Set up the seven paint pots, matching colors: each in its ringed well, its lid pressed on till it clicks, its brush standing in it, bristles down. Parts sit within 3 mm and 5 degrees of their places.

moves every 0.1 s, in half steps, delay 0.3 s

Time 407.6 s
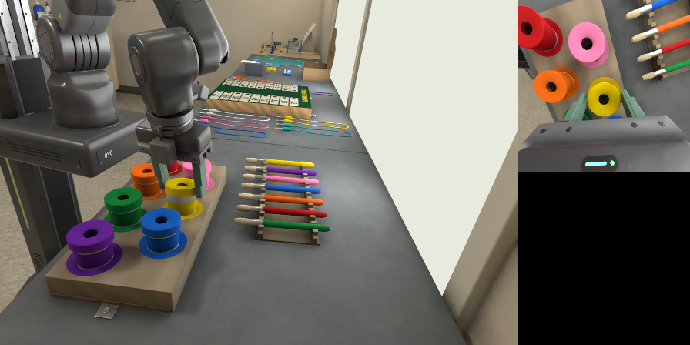C527 R473576379505598517596500471078e446438409

R498494499496500500500
R498488499490500502500
R498482499484500505500
R498480499478500507500
R498484499481500506500
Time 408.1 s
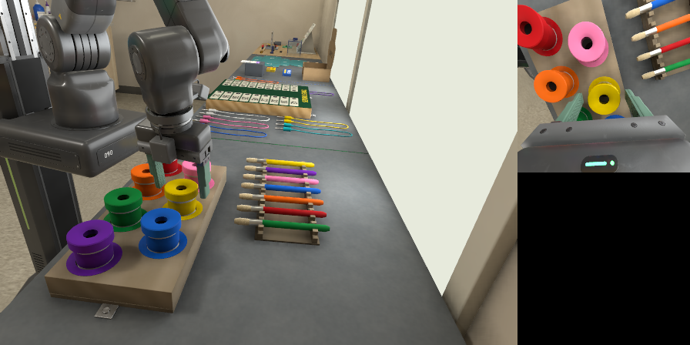C527 R473575378504599514596500470078e445436411

R498488499487500502500
R500494500493500501500
R499498502
hold
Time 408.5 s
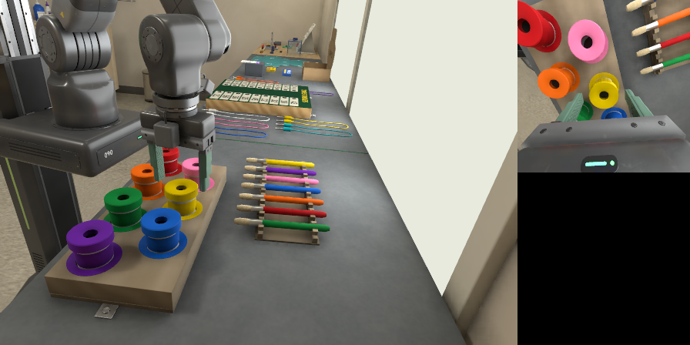C527 R473571378501600501596500470078e444434417

R499498502500500500460
hold
R497498501
hold
hold
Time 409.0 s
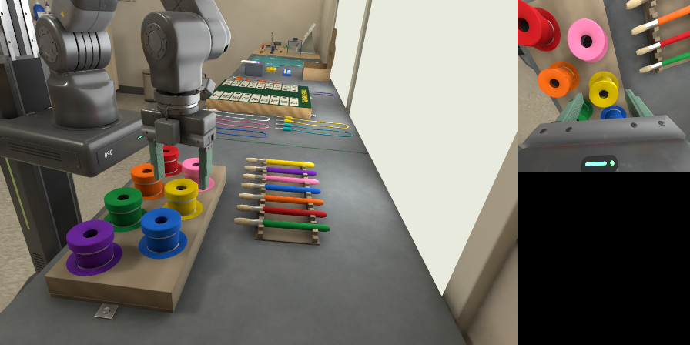C527 R473571378500600500596500470078e444433418

hold
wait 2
R499506502
R499512502
R499516502
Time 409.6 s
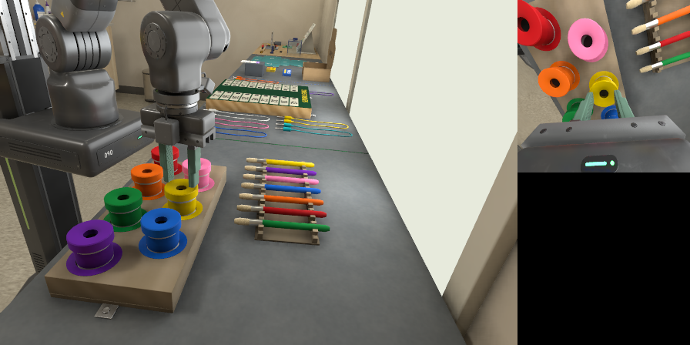C527 R472571378500600500596500470038e444433417

R500516500
R500520500
R500526500
R500526500
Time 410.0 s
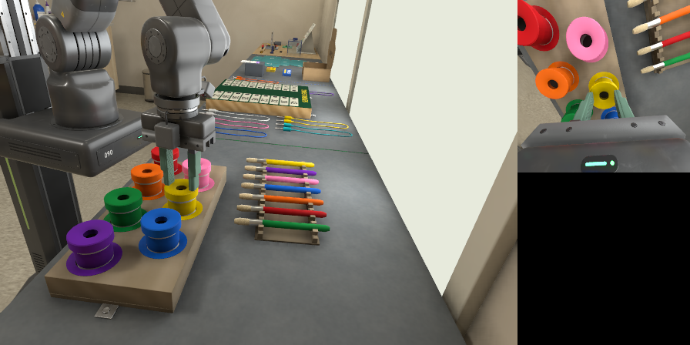C527 R472573378500600500596500470038e446434416

R500528500
hold
R500526500
R499516502
R499506502
R499496502500500500500
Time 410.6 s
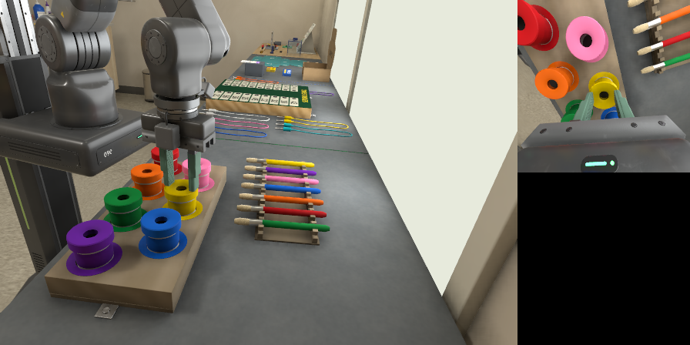C527 R472573378500600500596500471038e446435416

R499490502
R500488500
hold
hold
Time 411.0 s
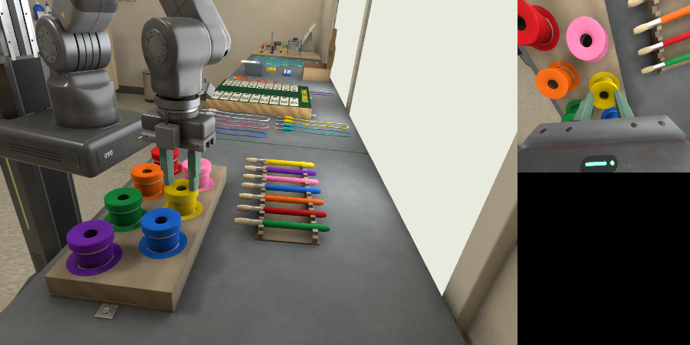C527 R472572378500600500596500471038e445434417

hold
R501488503500500500496
R505478503
R524482506500504500500
R545492508500512504500
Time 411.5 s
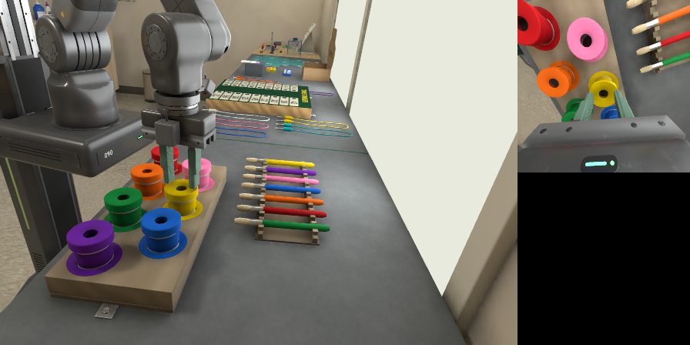C527 R473571378500600500596500471038e444433418

R567504510499534511500
R579510512497554514500
R585514515498564517500
R587516516497568519500
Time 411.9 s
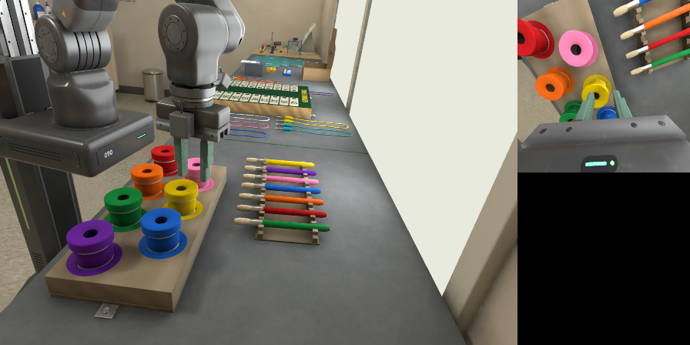C527 R482569379496600500591504459034e449435420

R587520516497570519500
R587520516497572519500
R587520516497572519500
R586518517497568519500
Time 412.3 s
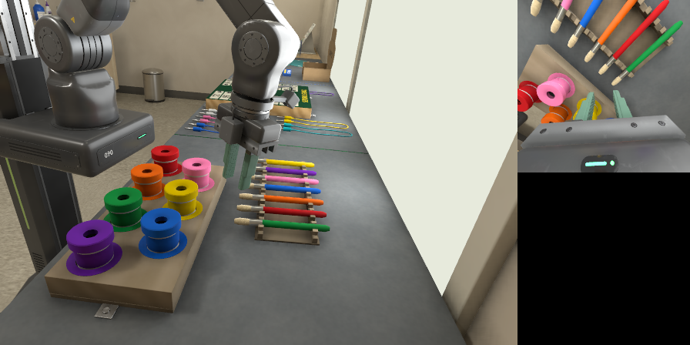C527 R501572382483598503559513420034e464445420

R581518517499560515500
R573516515498550512500
R554512510498532508500
R535508507499514502500
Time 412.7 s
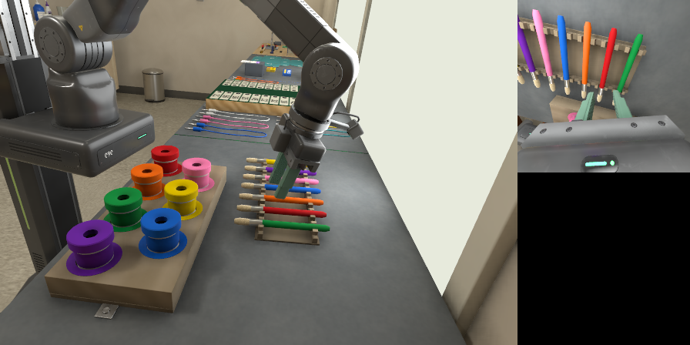C527 R520577386473595513511516402034e478460419

R516502504
hold
hold
hold
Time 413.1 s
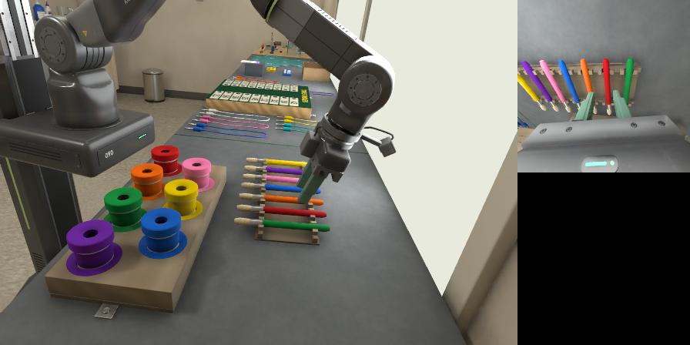C527 R529579387471594516496515401034e483467418

hold
hold
R498498499
hold
R498500499
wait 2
R497510501
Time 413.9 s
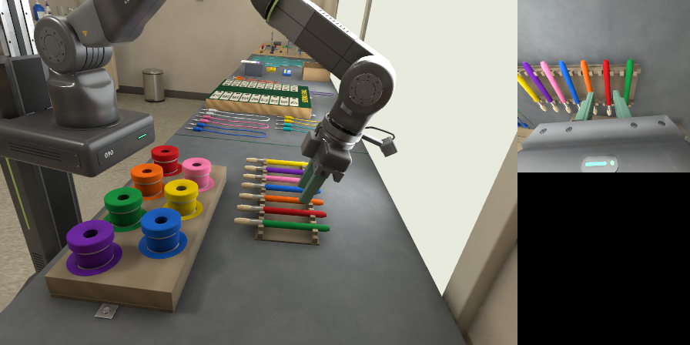C527 R529579387471595516496515401034e483467418

R496526500
R496544500
R497550501
R497542501
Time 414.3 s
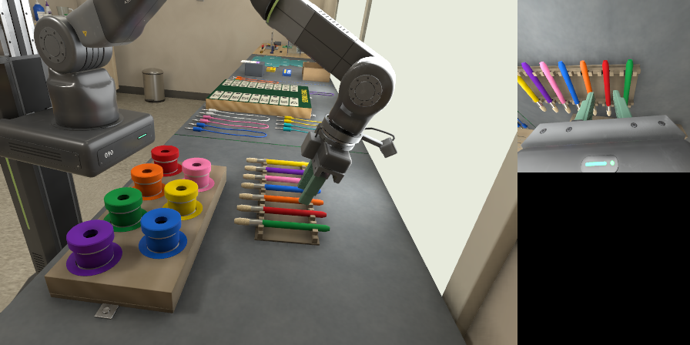C527 R528581387471595516496515401034e484469418

R499526502
R497512501
hold
hold
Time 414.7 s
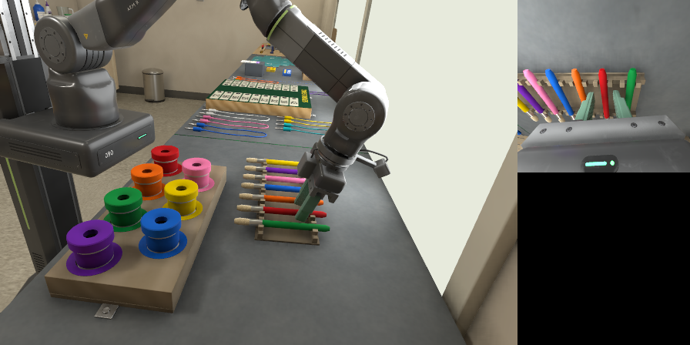C527 R528590387471594516496516401034e487474417

R500498500500500500466
hold
hold
hold
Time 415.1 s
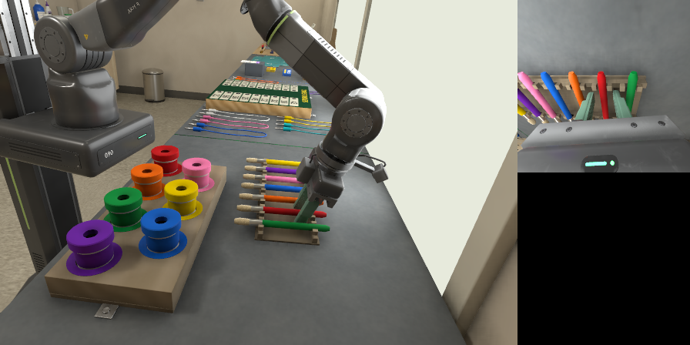C527 R528591387471594516496516401034e487474417

hold
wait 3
R499488502
R499472502
R496448503501500498500
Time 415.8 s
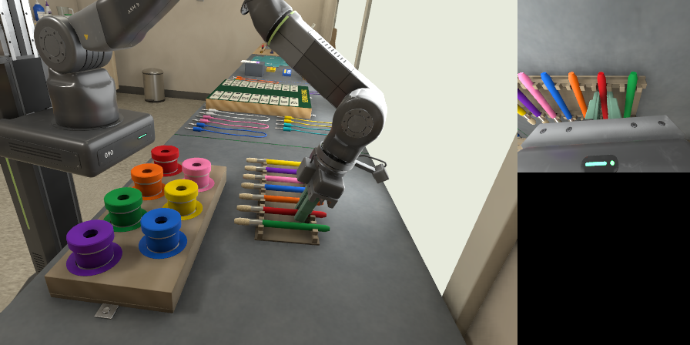C527 R528591387471594516496516401011e487474417

R495426502503498495500
R490410506508492484500
R483404511515484472500
R471404517519478463500
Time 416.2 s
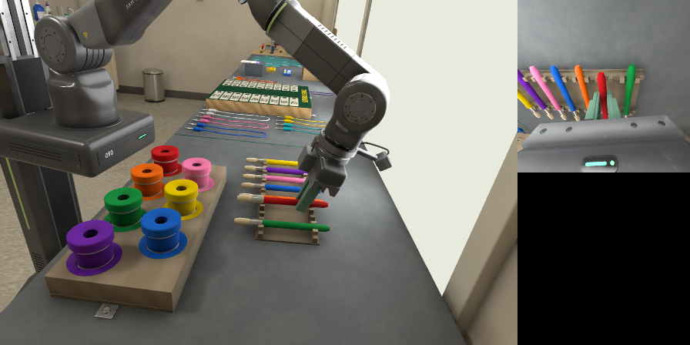C527 R528581387473595517497516401011e483467418

R460410520523476456500
R448420527525476452500
R436430532525474452500
R425442536524474454500
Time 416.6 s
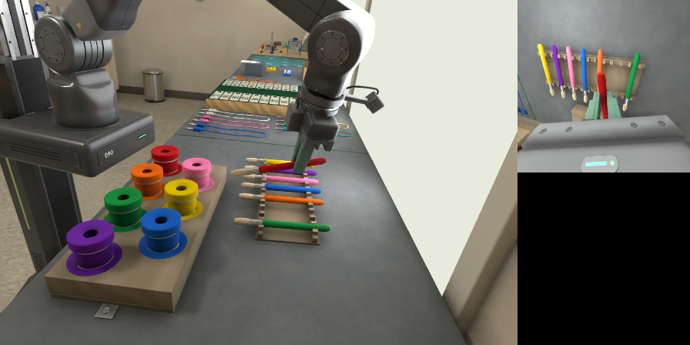C527 R522561390496596527518528406011e466447419

R417454538524474454500
R413464541525474452500
R411468542525474452500
R409470541524472454500
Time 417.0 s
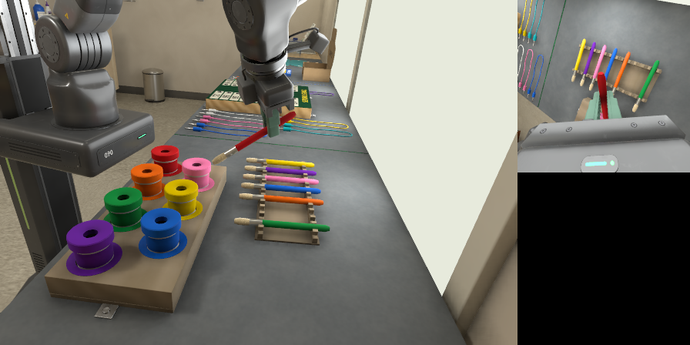C527 R507548397522586546546532417011e445433419

R407470540524472454500
R405470541525472452500
R405470541525474452500
R402474541524474454500
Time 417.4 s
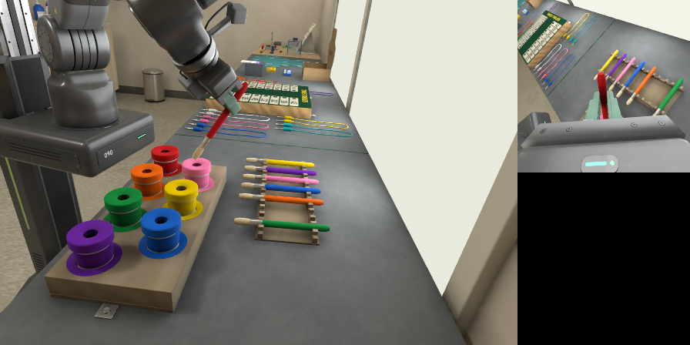C527 R487542406539565565571524434011e432429415

R403480540522474457500
R413494534518480469500
R425506527512486481500
R451516520507492490500
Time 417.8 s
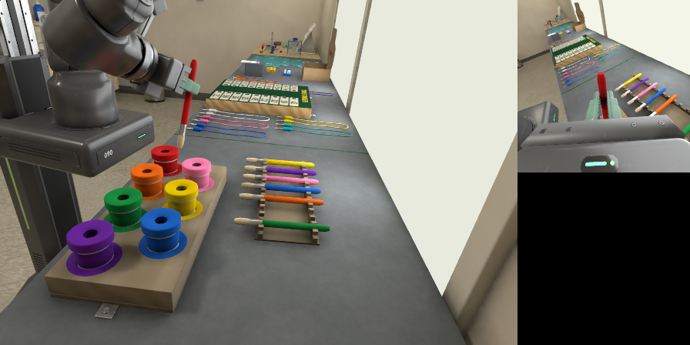C527 R467536414544538581587506450011e426430407

R476520512
R491514504500498500500
R496504503
hold
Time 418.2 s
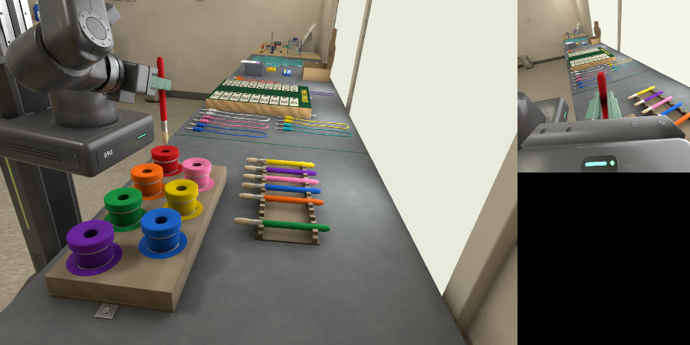C527 R456539418542529586590500456011e425433400

hold
hold
hold
R501502503
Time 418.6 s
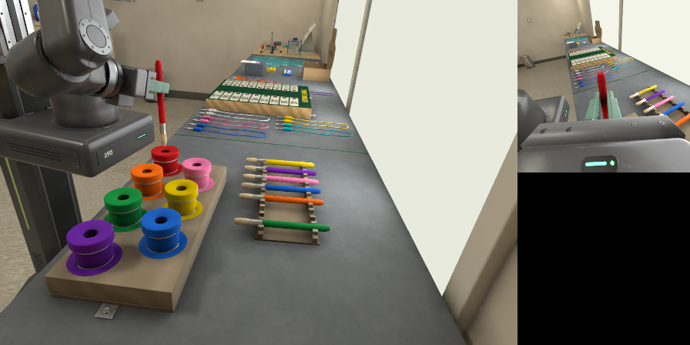C527 R456539418542529586590500456011e425434400

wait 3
R499512502500500500509
R501526503
R502546501
R499564502500500500509
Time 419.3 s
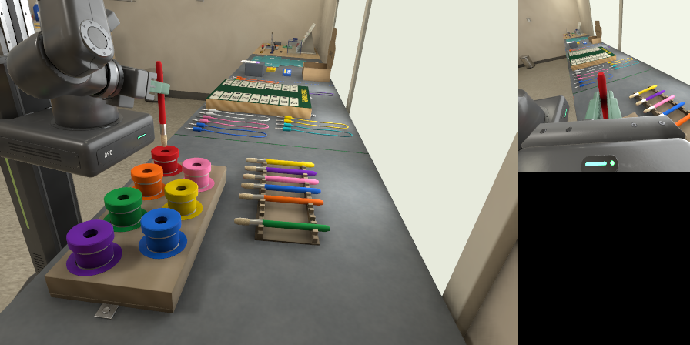C527 R456540418542529586590500456011e426434399

R499568502500500500509
R499562502
R499546502
R499530502498500499509
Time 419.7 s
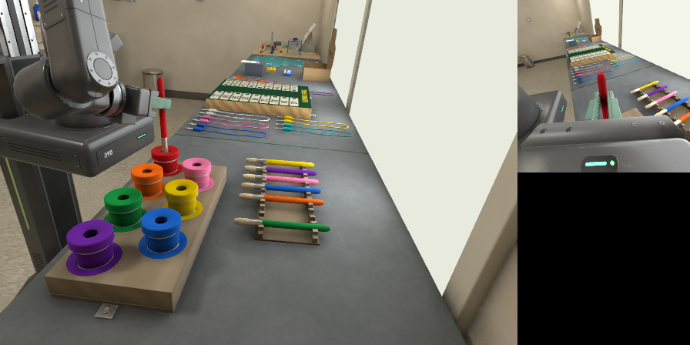C527 R456551418542529586590500456012e432444388

R499516502
R499508502
hold
R499502502499500502522
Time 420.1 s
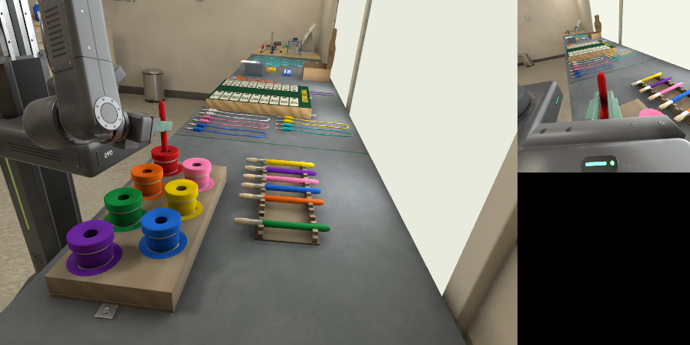C527 R456560418542529586590500456012e435450382

hold
hold
hold
hold
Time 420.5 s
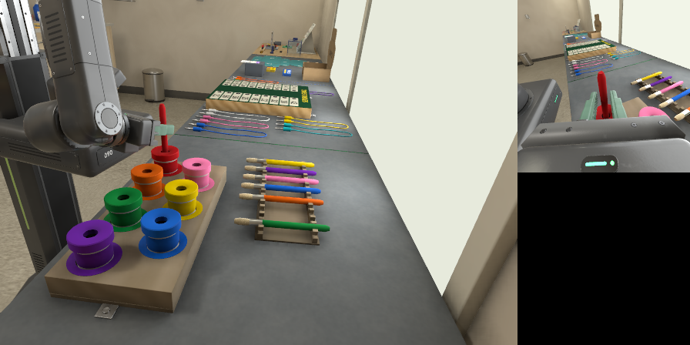C527 R456561418542529586590500456035e435451381

hold
hold
R499498502
R494496490
